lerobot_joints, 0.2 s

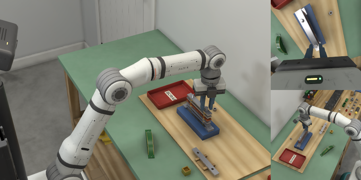R joints 3 25 70 0 85 107, 635 -28 132, 0 0 -100, 94 -34 0, 21. Torso joints 294. Base. Camera -149 -980 1154, 36 70 -62, 89 -46 -1
{"j1.pos": 2.9, "j2.pos": 25.1, "j3.pos": 69.9, "j4.pos": 0.1, "j5.pos": 85.1, "j6.pos": 107.1, "grip.pos": 19, "t1.pos": 294.0, "forward.pos": 0.0, "left.pos": 0.0, "turn_left.pos": 0.0}

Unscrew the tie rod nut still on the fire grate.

{"j1.pos": 2.9, "j2.pos": 25.1, "j3.pos": 70.0, "j4.pos": 0.1, "j5.pos": 85.0, "j6.pos": 131.1, "grip.pos": 0, "t1.pos": 294.0, "forward.pos": 0.0, "left.pos": 0.0, "turn_left.pos": 0.0}
